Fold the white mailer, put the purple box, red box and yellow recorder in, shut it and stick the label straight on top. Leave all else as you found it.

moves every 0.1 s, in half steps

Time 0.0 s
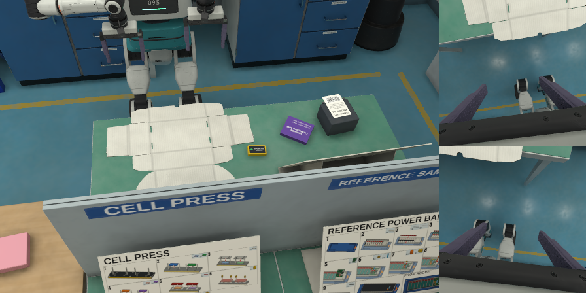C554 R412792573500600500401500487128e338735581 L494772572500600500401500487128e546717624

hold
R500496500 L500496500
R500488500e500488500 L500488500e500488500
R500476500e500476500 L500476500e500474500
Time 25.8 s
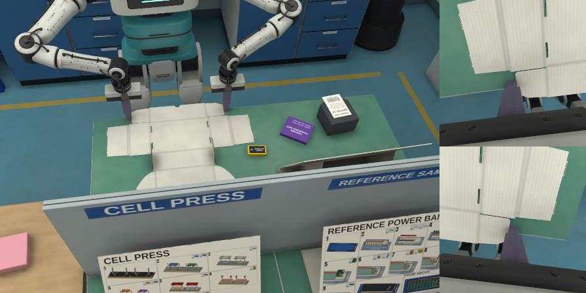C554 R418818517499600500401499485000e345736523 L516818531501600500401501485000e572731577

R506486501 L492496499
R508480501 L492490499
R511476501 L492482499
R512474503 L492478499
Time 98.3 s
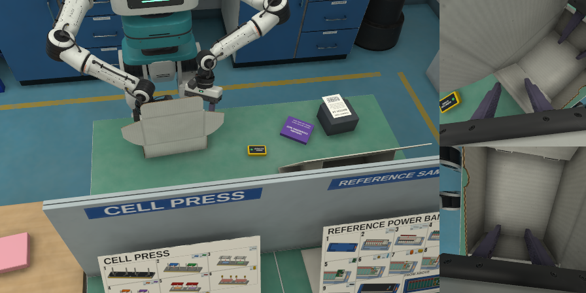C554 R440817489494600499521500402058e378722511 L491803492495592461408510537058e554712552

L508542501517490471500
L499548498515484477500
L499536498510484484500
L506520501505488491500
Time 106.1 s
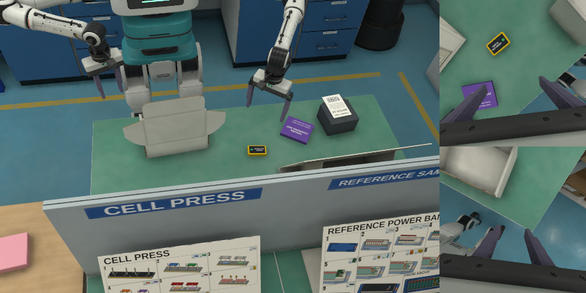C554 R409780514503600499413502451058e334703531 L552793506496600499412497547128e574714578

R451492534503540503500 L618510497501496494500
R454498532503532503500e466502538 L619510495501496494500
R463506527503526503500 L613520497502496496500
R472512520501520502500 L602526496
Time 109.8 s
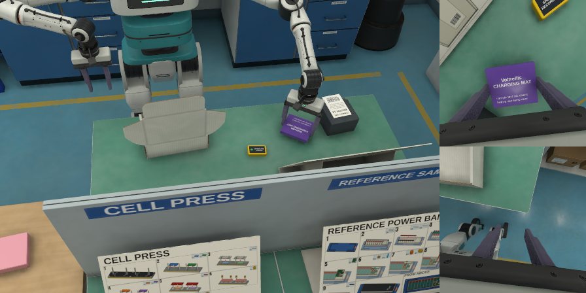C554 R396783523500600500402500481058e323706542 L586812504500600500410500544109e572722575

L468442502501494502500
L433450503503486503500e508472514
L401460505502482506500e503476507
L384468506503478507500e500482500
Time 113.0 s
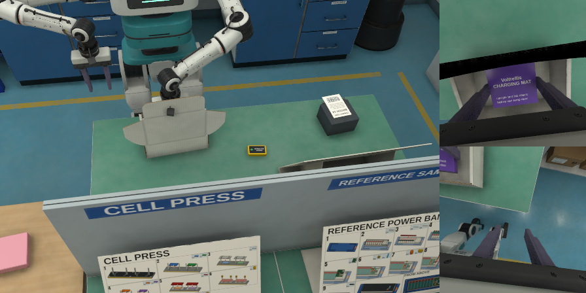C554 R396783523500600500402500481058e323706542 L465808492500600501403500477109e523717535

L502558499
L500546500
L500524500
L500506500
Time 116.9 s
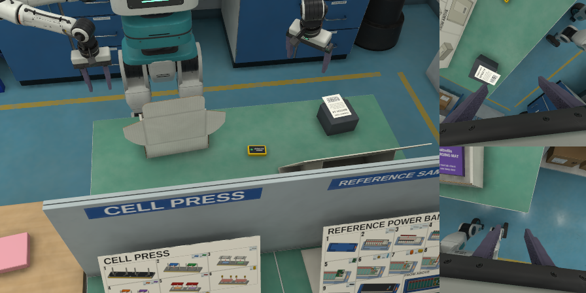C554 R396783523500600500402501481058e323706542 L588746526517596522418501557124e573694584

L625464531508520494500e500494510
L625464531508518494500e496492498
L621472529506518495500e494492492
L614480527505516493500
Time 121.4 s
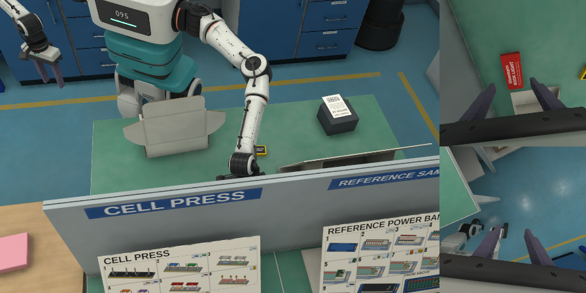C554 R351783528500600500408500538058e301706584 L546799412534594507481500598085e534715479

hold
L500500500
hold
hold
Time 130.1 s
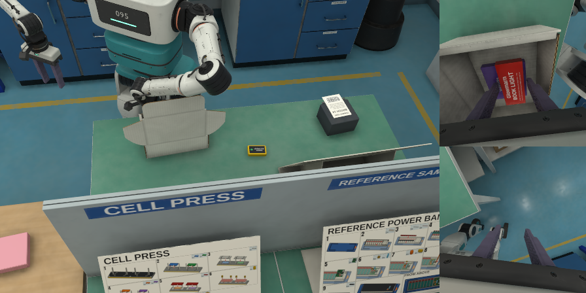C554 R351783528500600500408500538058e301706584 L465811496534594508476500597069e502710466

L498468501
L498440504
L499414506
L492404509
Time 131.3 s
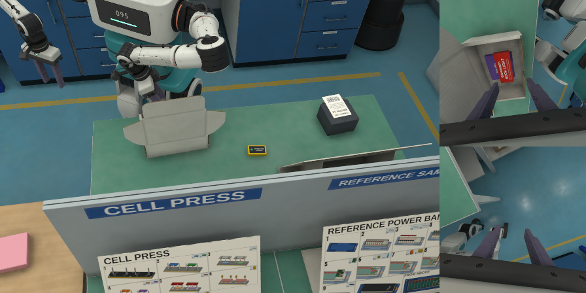C554 R351783528500600500408500538058e301706584 L458781502534594508476500597069e501692470

B496500507
L500500500 B489500519
B481499533
R503498500 B473499545
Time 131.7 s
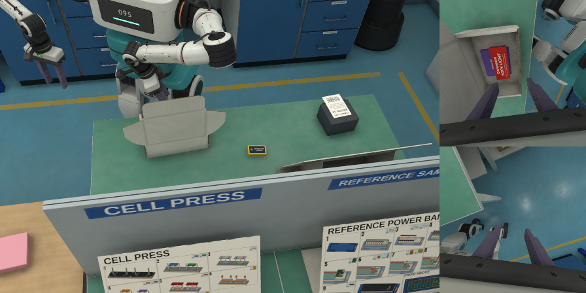C554 R356783528500600500406500533058e302706580 L463781507533594510471500596069e508692478

L503500503 B467499556
B462498565
B459497571
R501500502 B457497574
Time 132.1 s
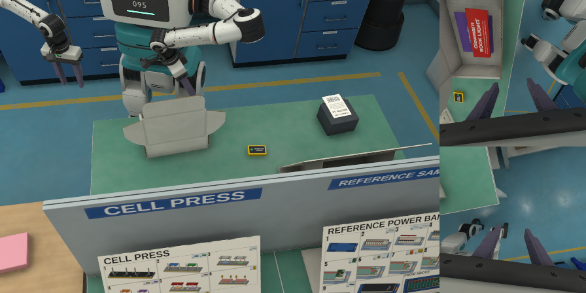C554 R371783528500600500401500515058e309706570 L481781528531594516454500589069e531692508

B456497574
B457497573
L500498500 B460497569
B465498562
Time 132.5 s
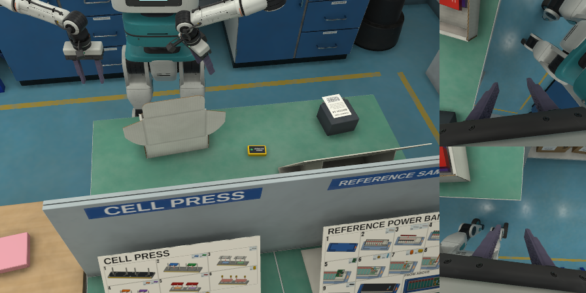C554 R389783533500600500400500493058e319706559 L496781557526594522435500576069e549692548

B470498552
B476499541
B483500529
R499500498 B491500516
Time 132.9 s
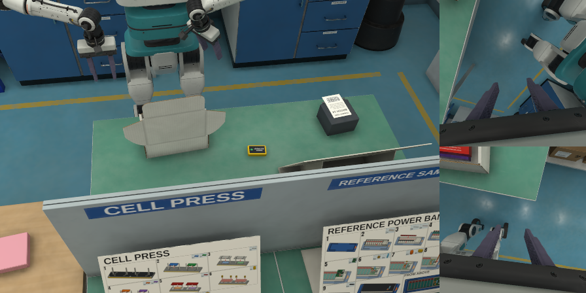C554 R399783537500600500402500480058e326706554 L502780575523594525426500567069e555692573

R497500497 L499502496
R496502498
hold
R501500502
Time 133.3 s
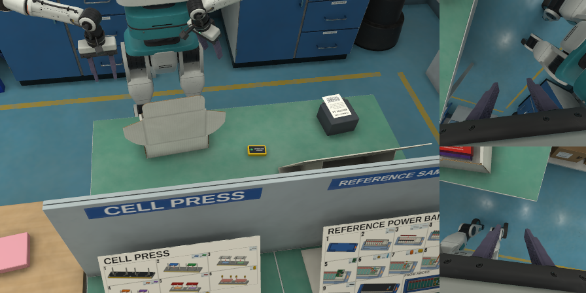C554 R399783537500600500402500479058e326706554 L502781576523594526425500567069e555692575

hold
hold
hold
L512504477500500500533
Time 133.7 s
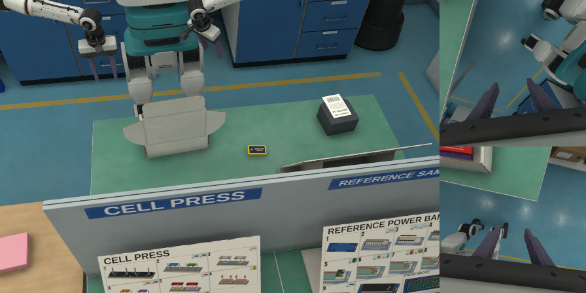C554 R399783537500600500402500479058e326706554 L502781575523594526425500567069e555692575

L524510450498498501500
L537516422494494502500
L548518400490490503500
L554516388484482505500e523512520
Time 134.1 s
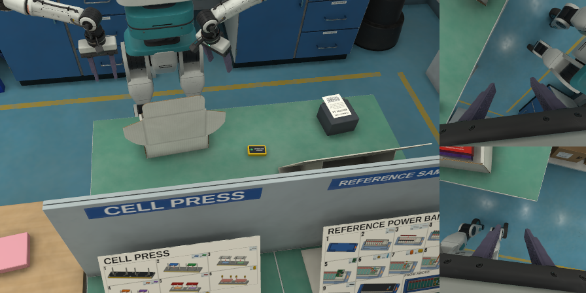C554 R399783537500600500402500479058e326706554 L511784557519595523421501562097e559696577

L555516387478478508500e522510521
L556516384473474508500e522514521
L557516383471470508500e521516519
L557516380466468509500
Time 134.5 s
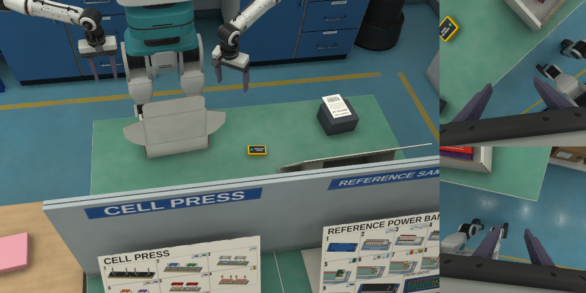C554 R399783537500600500402500479058e326706554 L522787535511599510411505546102e564699581

L556516381465466510500
L556514381463464512500
L556514378466464512500e507522502
L556514378468468511500e497520490
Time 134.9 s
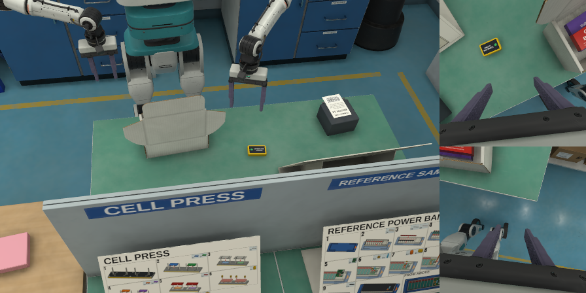C554 R399783537500600500402500479058e326706554 L536791507503599485402505517102e566705582

L555516379469470509500e491524482
L553522383471474508500e486530476
L547528393475478507500
L534534424485486504500
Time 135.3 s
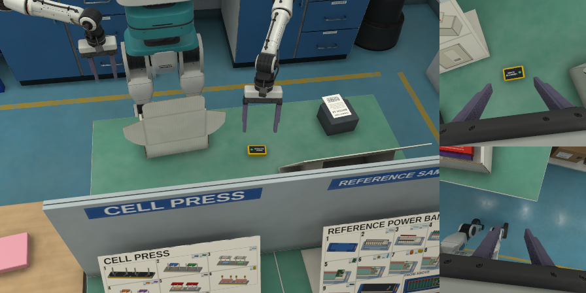C554 R399783537500600500402500479058e326706554 L547797484501595469400501498102e563711577

L519536457491492502500
L507524479
hold
hold
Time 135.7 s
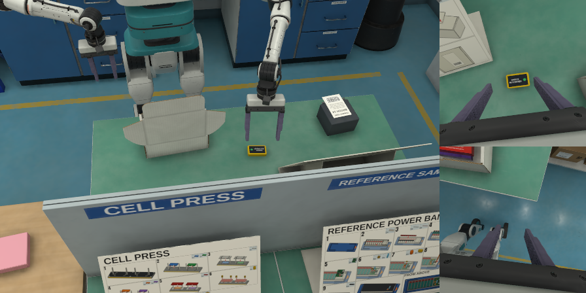C554 R399783537500600500402500479058e326706554 L548801480501594466400500496102e560716574

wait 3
L499500498
hold
L499500498
hold
hold
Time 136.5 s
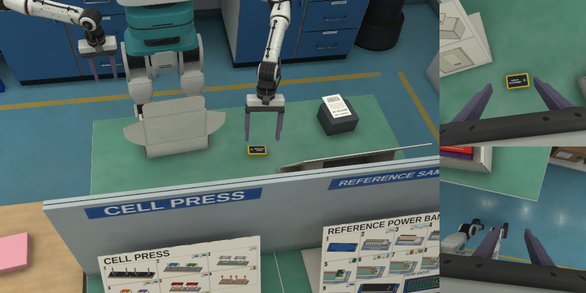C554 R399783537500600500402500479058e326706554 L548801480501594466400500496102e560716573

L487510493
L477522488
L481542489
L495558497
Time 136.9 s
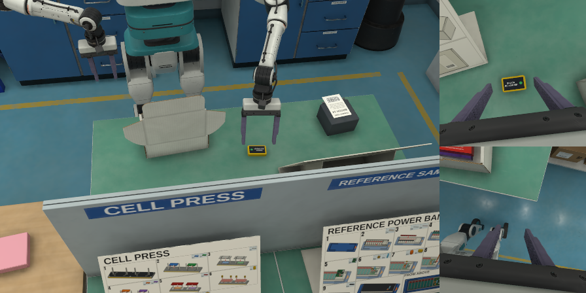C554 R399783537500600500402500479058e326706554 L545806478502594466400500496102e557718571

L500562500
L500550500e491522495
L500528500e493510495
L500510500
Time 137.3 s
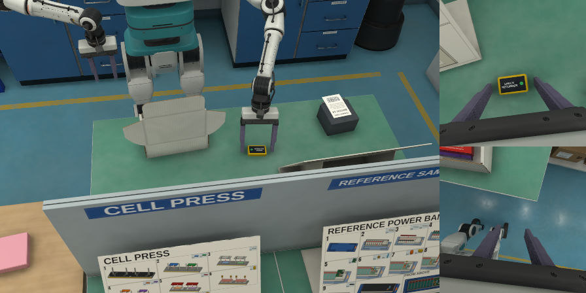C554 R399783537500600500402500479058e326706554 L545816478501594466400500496102e555724569

hold
L500500500
L500500500500502500460
L500500500500502500460
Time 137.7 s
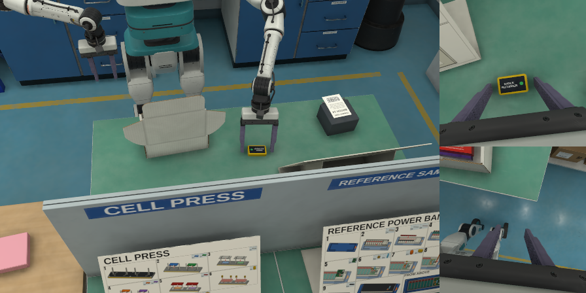C554 R399783537500600500402500479058e326706554 L545817478501594466400500497102e555724569

L500500500500500500460
hold
L500500500500500500460
L500500500500500500490
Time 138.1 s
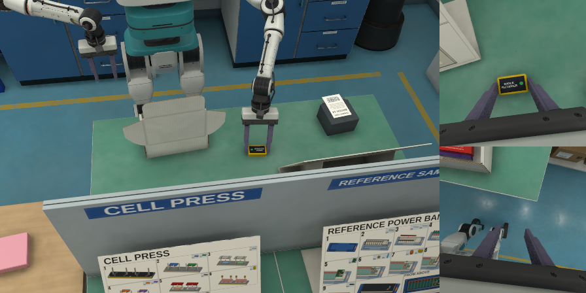C554 R399783537500600500402500479058e326706554 L545817478501594466400500497071e555724569

L500494500500500500490
L500472500500500500490
L498448501
L487434516
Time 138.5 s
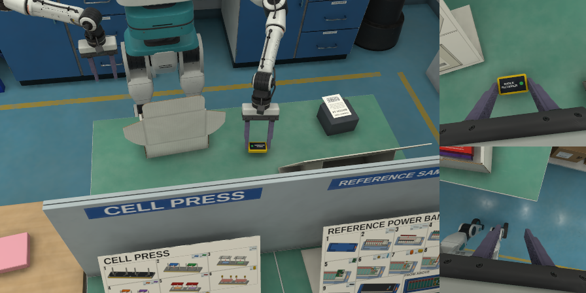C554 R399783537500600500402500479058e326706554 L545809478501594466400500497071e557721570

L472434535498498501500e529446530
L448440557498500504500
L422448573498504507500
L403452570497506505500
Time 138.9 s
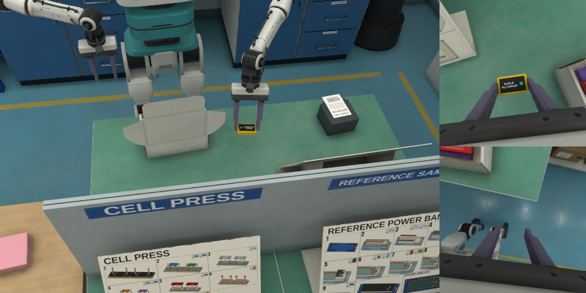C554 R399783537500600500402500479058e326706554 L532796491499593463400498498071e564710578

L390458558497506505500
L379464538e481470482
L374468522500498503500e459470458
L373474507501492502500e437474440
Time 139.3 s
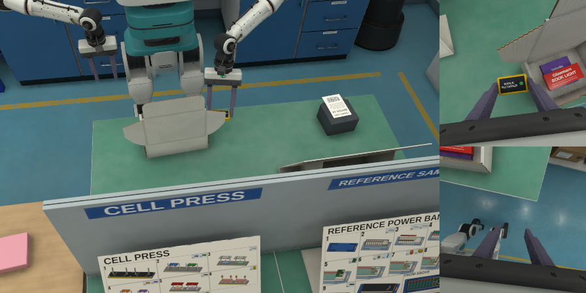C554 R399783537500600500402500479058e326706554 L506789498497592462400496498071e561704576

L372480497503486500500e415480429
L373484492503482497500e397484426
L374488490505480496500e385490430
L378496492505480496500e380498440
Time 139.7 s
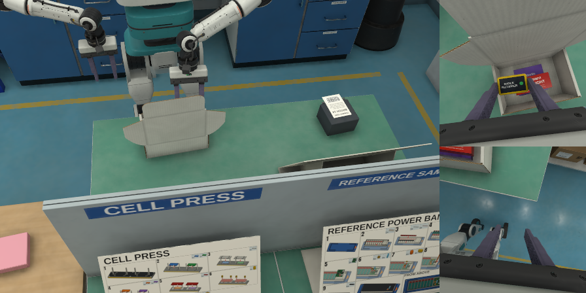C554 R399783537500600500402500479058e326706554 L478786496504594465401498484071e539700560

L388504492503482497500e384508452
L421520494502486499500e414516469
L453530496500492500500
L482524499
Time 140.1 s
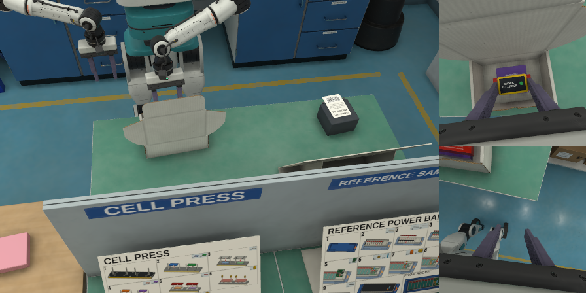C554 R399783537500600500402500479058e326706554 L463790496509594467403500475071e520703553

hold
hold
hold
L507508505500502500500
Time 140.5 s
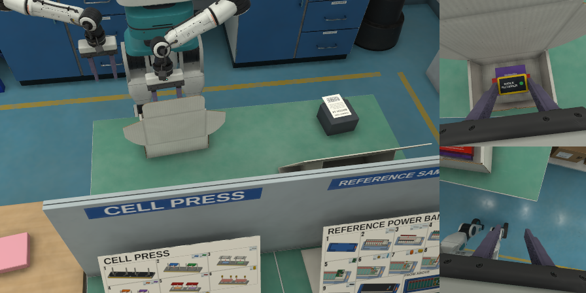C554 R399783537500600500402500479058e326706554 L463791496508594467403500475071e520704553

L513522510500504500500
L512548506
L506566498
L499566496
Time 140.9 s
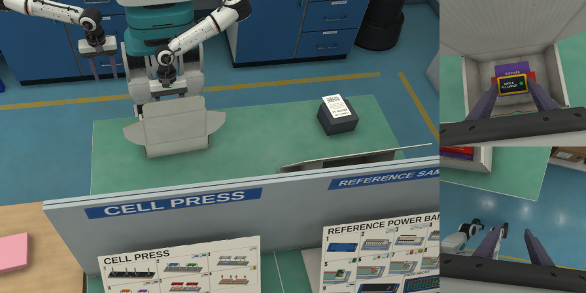C554 R399783537500600500402500479058e326706554 L465802496508594467403500477071e521709552

L499554496e488528494
L499530498
L501510502
hold
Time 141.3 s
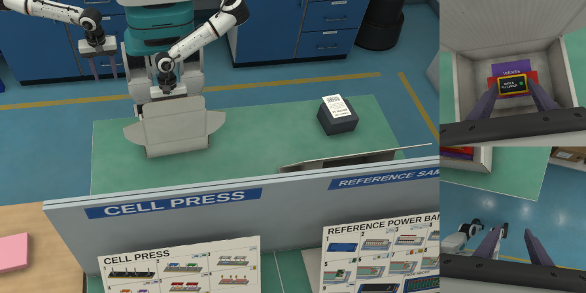C554 R399783537500600500402500479058e326706554 L465807496508594467403500477071e519713551

hold
R500500500500500500482 L500498500500500500515
hold
hold
hold
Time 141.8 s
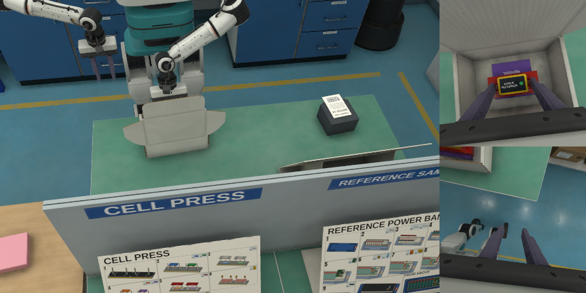C554 R399783537500600500402500479040e326706554 L465807496508594467403500477086e520713551

R502498496 L500496500
R508492478499494498500 L500474500
R518484455499486498500 L500446503
R529472431496464495500 L498418507
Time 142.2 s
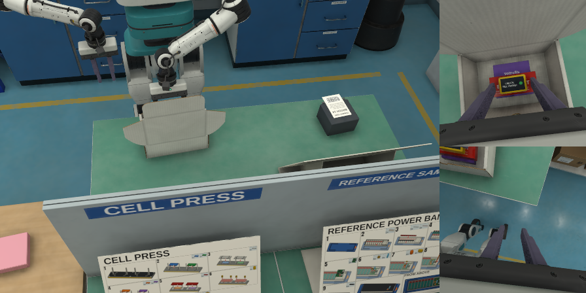C554 R401781533501600500403501474040e328705552 L465801496508594467403500477086e521710552

R538460410491440492500 L502398506500504497500e513440513
R541454401487430490500 L521396504498520494500e533434522
R543450397485428491500 L546402499497540490500e559442532
R546448394485430491500 L569408496494556487500e582452545
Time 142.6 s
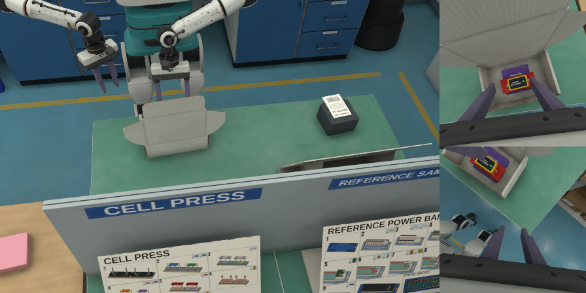C554 R409772512509599495427503432040e335702546 L469779497506593464400504492086e529697557

R545450393484432490500 L585414494491566482500e593460556
R543452394487432487500 L591418491488572482500e603474568
R541452398490432488500 L591424491486574486500e605490577
R541458403493436488500 L586442485488570494500
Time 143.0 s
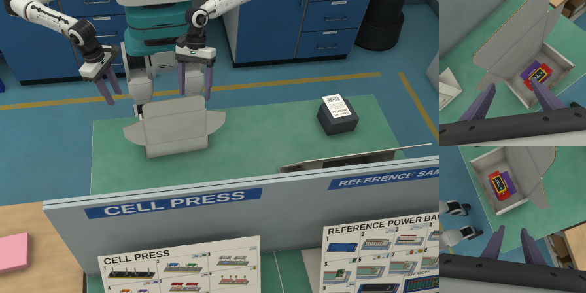C554 R419761489521598494470501405040e345701538 L488761496495589455411517542086e551691571

R537462409496440488500 L581456479490566500500
R532474418497448490500 L575474476495564507500
R529486428498456491500 L570490472502560512500e538568518
R527496438498462494500 L566504470507558512500e510578487
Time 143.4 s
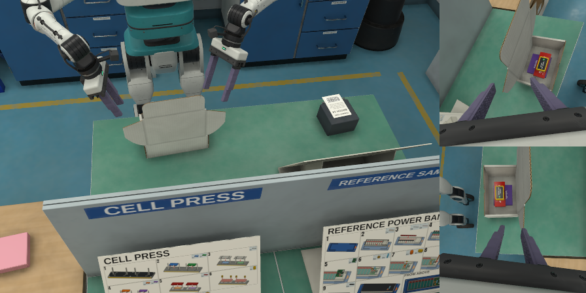C554 R426755471530595504510501400040e364702529 L505754491470586460439515578086e565701582

R517510458497476497500 L554520475512552511500e486562470
R508522478499488498500 L541532480512546511500
R503522488 L533538484512542508500
R502514493498498501500 L524546488509528505500
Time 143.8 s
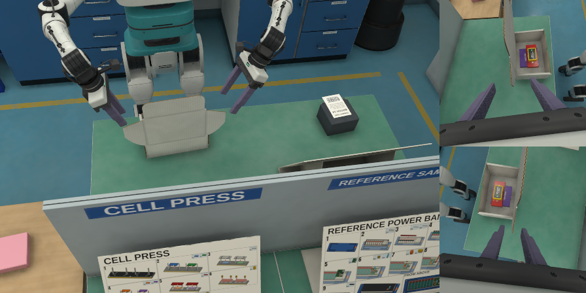C554 R429758465531595507522500402040e375705526 L515760486451585483470502595086e558712572

R500506497 L514550492504514502500
L507534497500506500500
hold
hold
